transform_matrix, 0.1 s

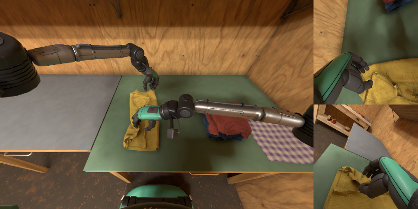R 377 65 888, -1 30 -95, 26 92 29, 27, tips 15 26 124, 21 68 125, 4 68 125, -12 68 122, -27 70 109. L 608 42 919, -1 25 -97, -53 82 21, 27, tips 15 -25 125, 21 -68 125, 4 -68 125, -12 -68 122, -28 -71 109. Base. Head 0 40. Camera 139 0 1294, 68 0 -74, 0 -100 0
right matrix: -0.965 0.264 -0.005 0.377 0.250 0.920 0.301 0.065 0.084 0.289 -0.954 0.888; gripper: 0.027; thumb: 0.015 0.026 0.124; index: 0.021 0.068 0.125; middle: 0.004 0.068 0.125; ring: -0.012 0.068 0.122; little: -0.027 0.070 0.109
left matrix: -0.846 -0.534 -0.008 0.608 -0.519 0.819 0.246 0.042 -0.125 0.212 -0.969 0.919; gripper: 0.027; thumb: 0.015 -0.025 0.125; index: 0.021 -0.068 0.125; middle: 0.004 -0.068 0.125; ring: -0.012 -0.068 0.122; little: -0.028 -0.071 0.109
base: 0.000 0.000 0.000
head: 0.001 0.701

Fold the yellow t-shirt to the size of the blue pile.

right matrix: -0.967 0.256 -0.008 0.373 0.243 0.927 0.284 0.074 0.080 0.273 -0.959 0.887; gripper: 0.028; thumb: 0.015 0.025 0.124; little: -0.028 0.070 0.109
left matrix: -0.847 -0.532 -0.008 0.608 -0.517 0.819 0.248 0.042 -0.126 0.214 -0.969 0.919; gripper: 0.028; thumb: 0.015 -0.026 0.125; ring: -0.012 -0.069 0.122; little: -0.027 -0.070 0.109
